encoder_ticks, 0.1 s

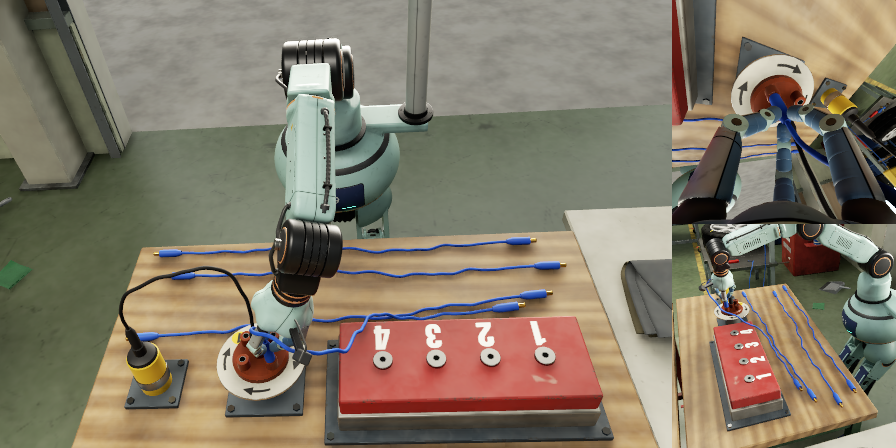R joints -1 47 54 -22 77 105, 630 -82 167, -5 -37 -93, -12 -92 37, 10, tips 0 -12 147, 11 6 147, -13 7 147. Torso joints 285. Base. Camera 1177 102 960, -72 -7 -69, -3 100 -7
2037,2580,2661,1792,2921,3241,10,0,-12,147,11,6,147,-13,7,147,285,0,0,2048

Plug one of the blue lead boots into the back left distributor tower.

2037,2581,2662,1792,2920,3242,0,0,-3,144,3,2,143,-3,2,143,285,0,0,2048
